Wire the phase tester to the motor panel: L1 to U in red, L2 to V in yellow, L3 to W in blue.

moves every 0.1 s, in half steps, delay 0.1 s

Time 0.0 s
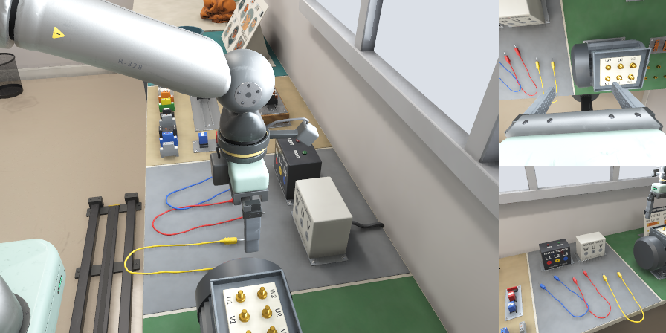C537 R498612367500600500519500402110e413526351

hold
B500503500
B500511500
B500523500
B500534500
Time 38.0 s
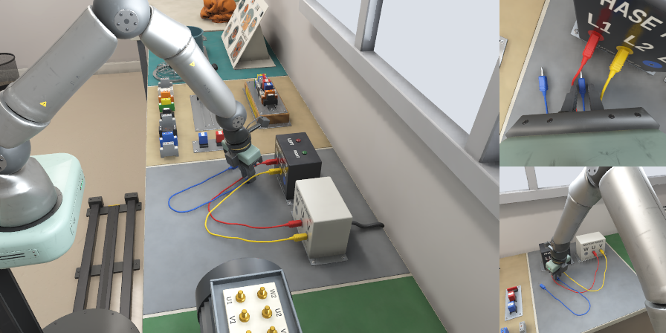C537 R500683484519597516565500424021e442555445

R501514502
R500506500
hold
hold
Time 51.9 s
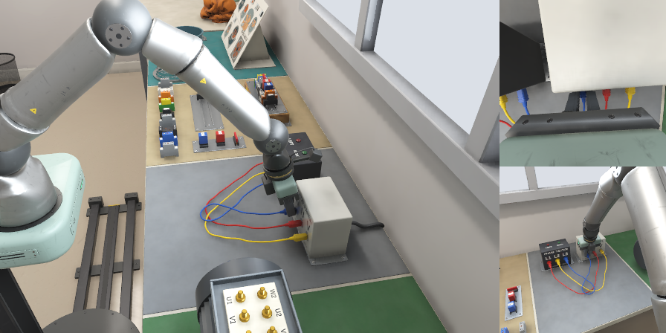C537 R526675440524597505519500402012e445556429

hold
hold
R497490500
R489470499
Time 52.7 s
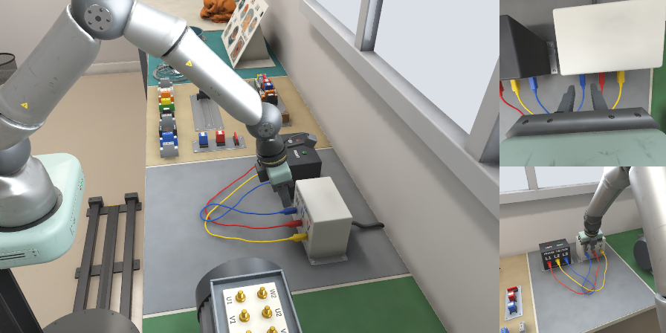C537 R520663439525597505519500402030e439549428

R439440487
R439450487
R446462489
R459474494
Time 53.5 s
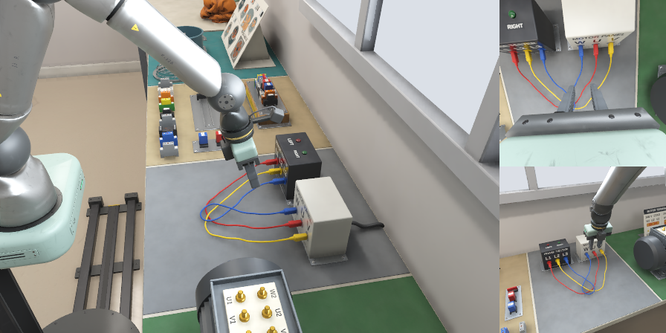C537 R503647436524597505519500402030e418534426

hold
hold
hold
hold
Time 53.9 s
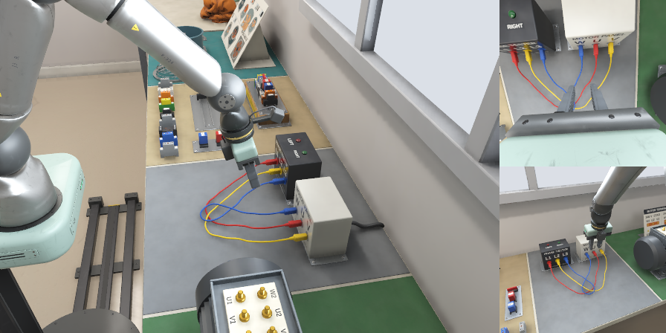C537 R503647436524597505519500402030e418534426

hold
hold
hold
hold
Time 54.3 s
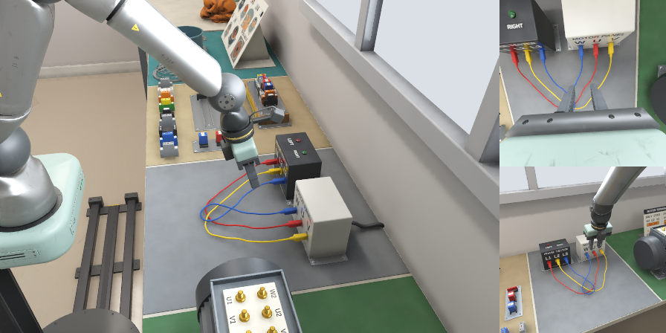C537 R503647436524597505519500402030e418534426

done
